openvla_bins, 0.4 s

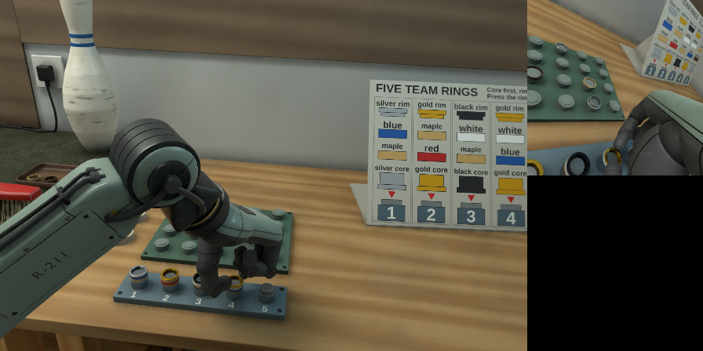R -38 158 558, -4 91 41, 73 -26 64, 9, tips 22 36 128, 24 73 130, 8 54 78, -13 50 69. Camera 414, 4 -90 -42

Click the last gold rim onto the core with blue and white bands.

128 124 125 128 128 128 0 128 128 128 128 128 128 128 128 128 128 128 128
